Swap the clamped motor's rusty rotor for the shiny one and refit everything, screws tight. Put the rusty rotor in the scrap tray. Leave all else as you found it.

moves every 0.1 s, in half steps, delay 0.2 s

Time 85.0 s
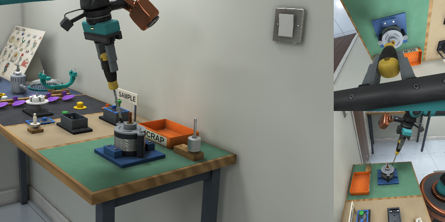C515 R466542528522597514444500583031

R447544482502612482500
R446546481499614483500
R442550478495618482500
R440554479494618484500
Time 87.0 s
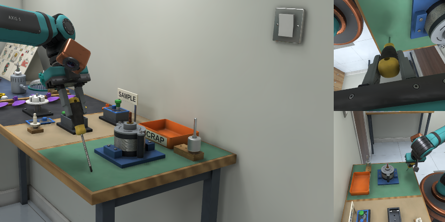C515 R445573523531588464577500564032

R448578557
R453586553506500506500
R458590544507500504500
R465590534507500504500
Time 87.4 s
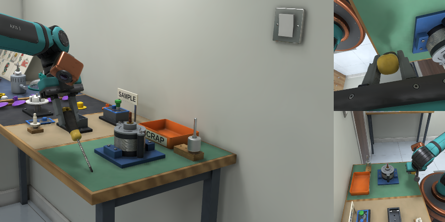C515 R437584533528590466577500564032

R472584527
R481576518
R487562513503500502500
R490550508
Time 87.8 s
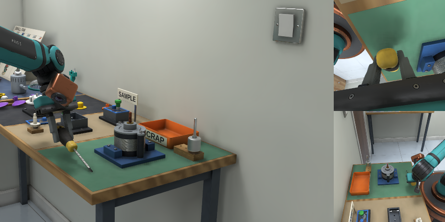C515 R433598538527591468577500564032

R493530503502500501500
hold
hold
hold
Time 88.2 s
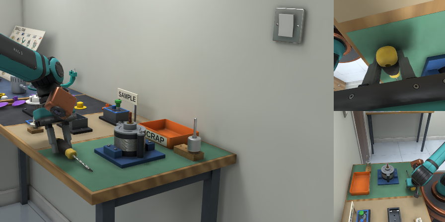C515 R432605539526591469577500564032

R497500501500500500516
hold
hold
hold
